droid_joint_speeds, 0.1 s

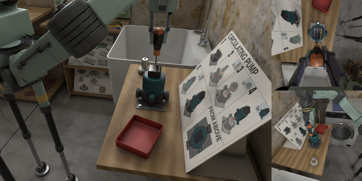R joints 13 123 -73 86 -57 107 153, 595 297 240, 0 0 -100, -94 -33 0, 31. Torso joints 602. Base. Camera 790 -364 511, -31 74 -60, 92 40 2

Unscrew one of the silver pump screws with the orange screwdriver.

[-0.03, -0.17, 0.12, 0.07, -0.15, 0.09, -0.87, 0.82, 0.000, 0.000, 0.000, 0.00]
